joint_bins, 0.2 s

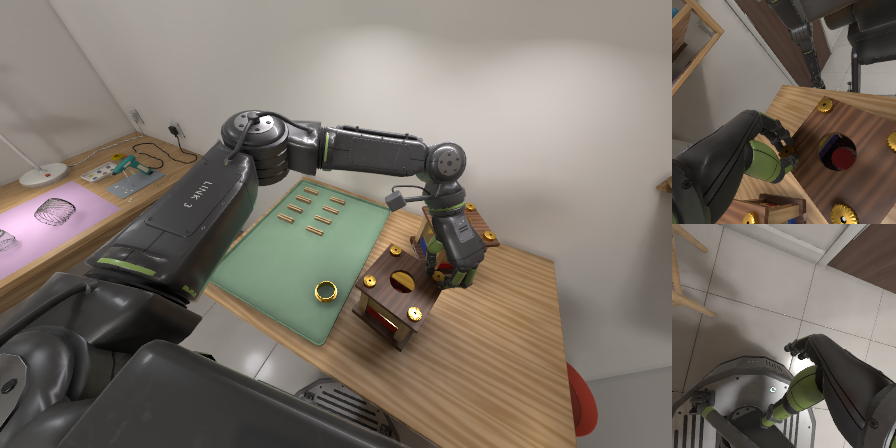R joints -35 14 -5 42 -94 8 -132, -63 -312 445, 37 52 -77, -38 -67 -64, 96, tips 15 -12 123, 21 106 124, 4 106 125, -13 107 122, -28 104 102. L joints 96 7 -99 81 133 -67 -70, 379 -100 1015, -1 0 -100, 68 73 -1, 13, tips 23 -33 123, 25 -62 125, 5 -62 124, -10 -41 57, -22 -41 52. Torso joints 456. Base. Head 19 48. Camera 96 23 1423, 63 22 -74, 32 -95 0

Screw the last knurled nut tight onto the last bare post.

128 128 128 128 128 128 128 255 128 128 128 128 128 128 128 128 128 128 128 128 128 128 128 128 128 128 128 128 128 128 1 126 130 129 128 128 128 128 128 128 128 128 128 128 127 127 128 128 128 128 128 128
